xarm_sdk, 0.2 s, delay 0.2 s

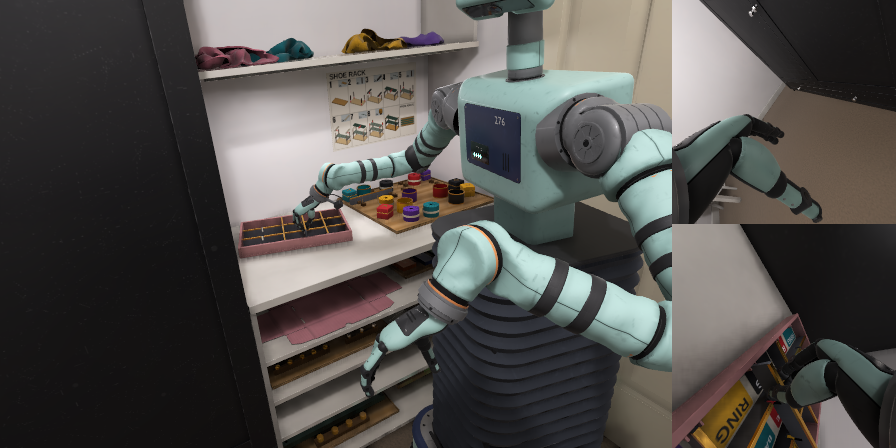R 426 -500 58, 2 -31 -95, 100 -1 3, 0, tips 12 33 105, 18 45 106, 2 45 106. L 417 309 163, 0 0 -100, -100 0 0, 81, tips 13 10 103, 18 -89 104, 3 -90 105. Base. Camera 575 722 590, -19 -90 -40, -97 24 -9
right.set_servo_cartesian([425.7, -500.4, 58.5, 178.4, 18.2, 89.0])
right.set_gripper_position(0)
right.move_thumb(12.5, 32.6, 104.6)
right.move_index(18.0, 45.4, 105.6)
right.move_middle(2.5, 44.9, 105.7)
left.set_servo_cartesian([417.0, 309.4, 162.8, 179.9, 0.0, -90.0])
left.set_gripper_position(850)
left.move_thumb(12.7, 10.3, 103.3)
left.move_index(17.8, -89.0, 104.3)
left.move_middle(3.5, -89.5, 105.2)
base.move(0.0, 0.0, 0.0)

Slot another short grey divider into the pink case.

right.set_servo_cartesian([425.7, -500.0, 52.7, 178.4, 18.3, 89.0])
right.move_thumb(13.5, 43.9, 100.8)
right.move_index(17.0, 38.6, 102.8)
right.move_middle(3.2, 39.3, 102.9)
left.set_servo_cartesian([417.3, 309.4, 162.5, 179.9, -0.1, -90.0])
